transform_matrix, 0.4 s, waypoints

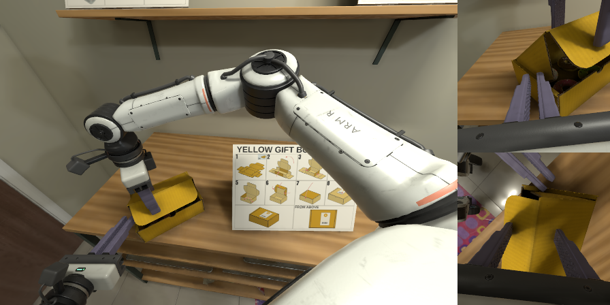R 498 30 974, 3 0 -100, 100 5 3, 75. L 501 119 911, 84 -45 -30, -48 -88 0, 12. Base. Head -29 39. Camera 145 -41 1375, 68 -37 -63, -48 -88 0
right matrix: -0.053 0.998 0.034 0.498 0.999 0.053 0.000 0.030 -0.002 0.034 -0.999 0.974; gripper: 0.075
left matrix: 0.263 -0.478 0.838 0.501 -0.147 -0.878 -0.455 0.119 0.953 -0.004 -0.301 0.911; gripper: 0.012
base: 0.000 0.000 0.000
head: -0.501 0.679

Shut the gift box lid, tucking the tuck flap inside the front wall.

right matrix: -0.051 0.956 0.288 0.500 0.999 0.051 0.009 0.030 -0.006 0.288 -0.958 0.961; gripper: 0.057
left matrix: 0.270 -0.483 0.833 0.500 -0.150 -0.875 -0.459 0.119 0.951 -0.001 -0.309 0.901
